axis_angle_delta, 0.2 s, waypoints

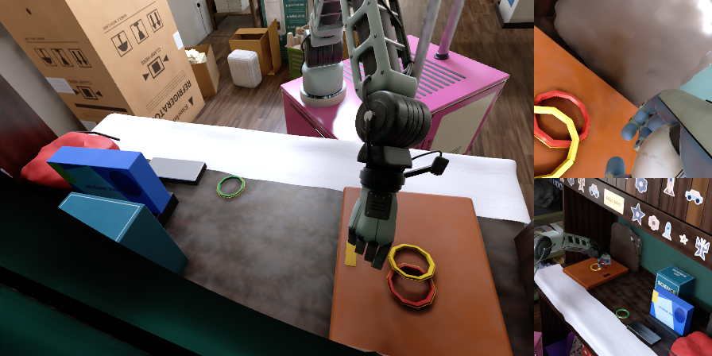R 623 671 72, 8 8 -99, 71 70 12, 12, tips 14 22 90, 15 57 91, 5 37 62, -8 34 55, -18 32 50. Camera 818 821 526, -18 -65 -74, -90 41 -15

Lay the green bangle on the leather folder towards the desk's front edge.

position: 2.7 -4.6 0.6; rotation: -0.91 0.42 0.03 0.8; gripper: 1.2; thumb: 0.0 -0.1 0.0; index: 0.0 0.0 0.0; middle: 0.0 0.0 0.0; ring: 0.0 0.0 -0.1; little: 0.0 0.0 0.0
